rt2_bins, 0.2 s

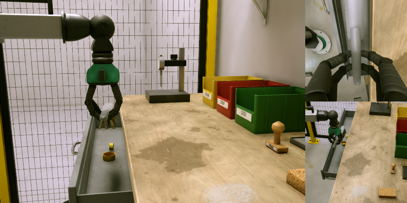R 477 597 976, -1 0 -100, 75 66 0, 15, tips 18 -15 146, 18 16 146, -18 16 146, -18 -15 145. Camera 1072 27 1178, -58 79 -20, 81 59 0

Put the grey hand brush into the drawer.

0 147 107 128 127 128 137 254 128 128 128 128 128 128 128 128 128 128 128 128
